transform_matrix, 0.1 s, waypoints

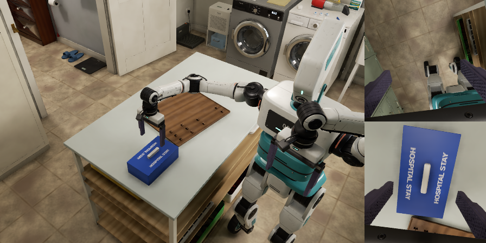R 450 -509 197, 0 0 -100, 19 -98 0, 117. L 412 156 483, 0 0 -100, 0 -100 0, 128. Base. Camera 1081 378 1259, -51 -55 -66, -74 67 1
right matrix: 0.982 0.187 -0.004 0.450 0.187 -0.982 0.001 -0.509 -0.003 -0.002 -1.000 0.197; gripper: 0.117
left matrix: 1.000 0.001 0.000 0.412 0.001 -1.000 -0.001 0.156 0.000 0.001 -1.000 0.483; gripper: 0.128
base: 0.000 0.000 0.000

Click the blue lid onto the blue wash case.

right matrix: 0.983 0.184 0.002 0.450 0.184 -0.983 -0.002 -0.509 0.001 0.002 -1.000 0.197; gripper: 0.128
base: -0.001 0.000 0.000
